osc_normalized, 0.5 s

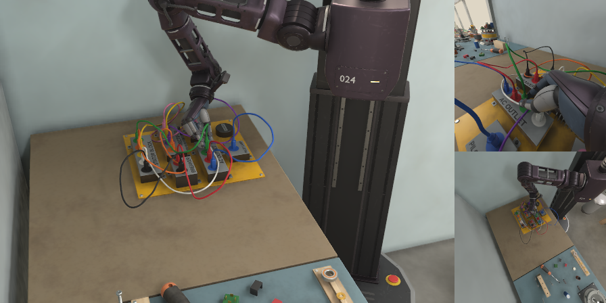R 171 -369 58, 41 50 -76, 81 -59 5, 0, tips 18 32 105, 14 50 107, 5 37 53, -8 36 47, -18 35 43. Base. Camera 1349 -5 829, -81 -21 -55, -24 97 -1

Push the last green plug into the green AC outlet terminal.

[0.000, -0.003, 0.196, 0.000, 0.000, 0.000, 1.00, -0.008, -0.042, 0.017, -0.012, 0.044, 0.021, 0.000, 0.000, 0.010, 0.001, -0.007, 0.011, 0.000, 0.000, 0.000, 0.000, 0.000, 0.000]
